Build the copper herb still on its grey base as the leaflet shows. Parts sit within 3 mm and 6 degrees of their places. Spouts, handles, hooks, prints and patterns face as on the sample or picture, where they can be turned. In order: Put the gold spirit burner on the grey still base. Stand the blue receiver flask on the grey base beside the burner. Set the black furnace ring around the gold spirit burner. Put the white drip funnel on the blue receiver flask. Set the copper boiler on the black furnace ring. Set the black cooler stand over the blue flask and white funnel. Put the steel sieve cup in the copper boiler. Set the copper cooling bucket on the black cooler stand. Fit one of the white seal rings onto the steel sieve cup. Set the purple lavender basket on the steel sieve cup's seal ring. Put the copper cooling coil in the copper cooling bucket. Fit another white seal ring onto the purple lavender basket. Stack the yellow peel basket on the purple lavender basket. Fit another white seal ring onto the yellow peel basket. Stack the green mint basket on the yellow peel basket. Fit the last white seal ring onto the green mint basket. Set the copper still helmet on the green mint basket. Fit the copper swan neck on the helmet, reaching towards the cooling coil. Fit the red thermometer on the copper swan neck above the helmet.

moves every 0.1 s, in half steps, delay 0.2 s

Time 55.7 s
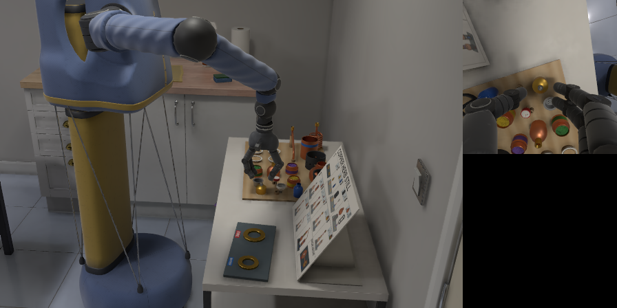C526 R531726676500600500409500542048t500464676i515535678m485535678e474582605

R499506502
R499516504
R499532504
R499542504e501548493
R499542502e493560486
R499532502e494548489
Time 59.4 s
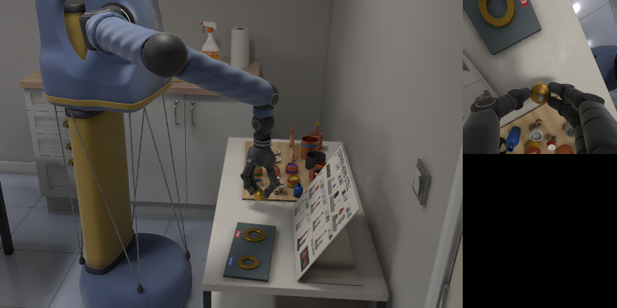C526 R527728644500600501428499569030t500472676i515524678m485525678e449590588

R485490399500538500500e440508474
R486494397500538500500e443508477
R486498400500534500500
R489500416497524500500
R489506434497514500500
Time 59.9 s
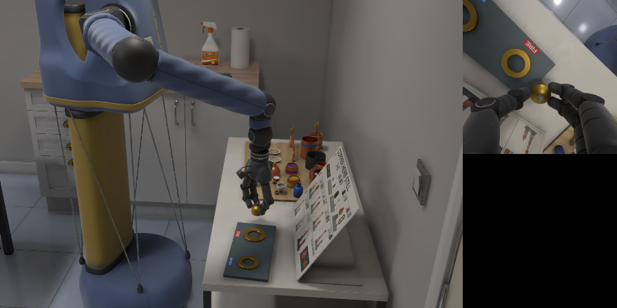C526 R522727617500600502456498590030t500472676i515524678m485525678e432591580

R492514458
R496518478498502499500
R498516493
R498510499
R499504502
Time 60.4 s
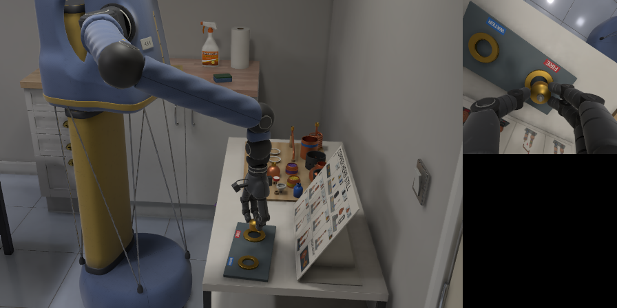C526 R521731603500600502465498594030t500472676i515524678m485525678e428594579

hold
hold
hold
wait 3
R496502505
R495508506
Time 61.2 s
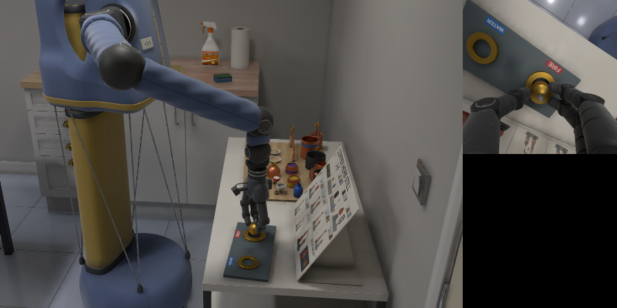C526 R520732603501600502465499594030t500472676i515524678m485525678e428594579

R495514503e510506504
R499516502
R500512503
R499506504
hold
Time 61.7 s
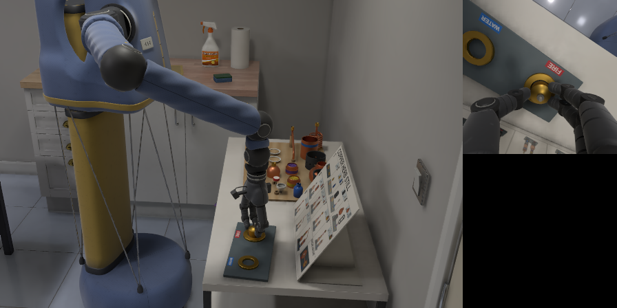C526 R520737603500600502465499594030t500472676i515524678m485525678e429595579

R499498502
hold
hold
R497498503499500502500t500510497i500493498m500492498
Rt500503499i500498499m500497499
Rt500499500i500501500m500501500
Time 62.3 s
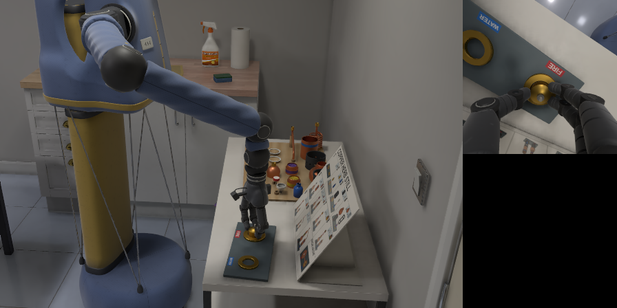C526 R520737603501600501465499594030t500472676i515524678m485525678e430596579

R500498503t500498500i500502500m500502500
Rt500497500i500503500m500503500
Rt500496500i500504500m500504500
Rt500493500i500508500m500508500
Rt500496500m500506500
hold
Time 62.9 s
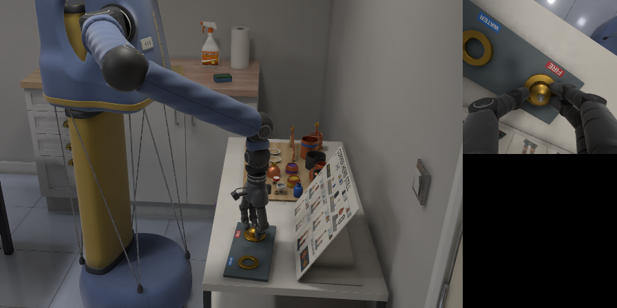C526 R520737603500600501465499594039t500467676i515529678m485530678e430596580

hold
hold
hold
R499484502
R499468502
R500444503
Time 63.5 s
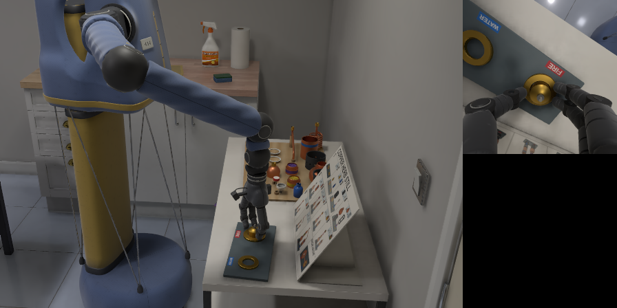C526 R520737603500600501465499594048t500464676i515535678m485535678e430595579

R502424507500498500500
R514416526497488500500e505464504
R527422545496478502500e531456514
R533444556495468503500
R533466553495464503500
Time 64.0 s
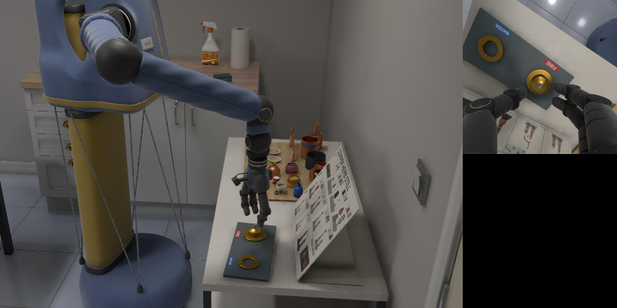C526 R522720606501600500459500591048t500464676i515535678m485535678e429587580

R530482550493464502500
R526486546493464502500
R526488546494462500500
R526490546494462500500e550488525
R527492548494462500500e553486528
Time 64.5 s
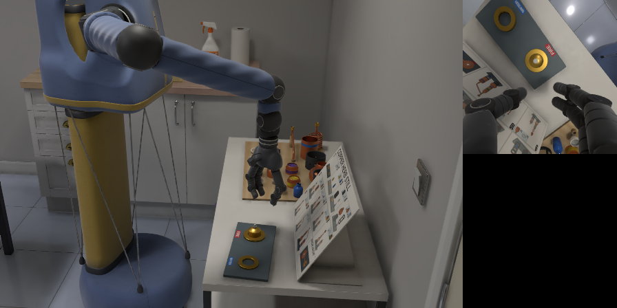C526 R531713619500600494432504573048t500464676i515535678m485535678e442582586

R529490546494462500500
R527490545493464502500
R524492545493464502500
R526492546494462500500
R526492546494462500500
